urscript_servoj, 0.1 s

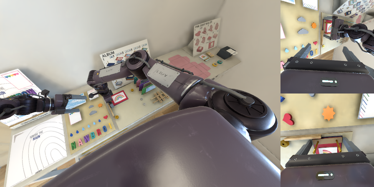R joints 80 -3 -119 50 -61 9 59, 541 -3 25, 0 -1 -100, 100 0 0, 107. L joints 97 57 -118 98 -36 34 -41, 499 148 197, -1 -71 -71, -1 -71 71, 110. Torso joints 804. Base. Head -31 58. Camera 116 -33 701, 45 -27 -85, -51 -86 0
servoj([1.3922, -0.0611, -2.0783, 0.8799, -1.0728, 0.1607, 1.0312]) # right
rq_move(6) # right
servoj([1.6935, 1.0033, -2.0528, 1.7023, -0.6218, 0.5997, -0.7130]) # left
rq_move(0) # left
set_torso([0.804])
set_base([0.000, 0.000, 0.0000])
set_head([-0.5369, 1.0116])

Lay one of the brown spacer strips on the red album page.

rq_move(1) # right
set_base([0.000, 0.000, -0.0003])
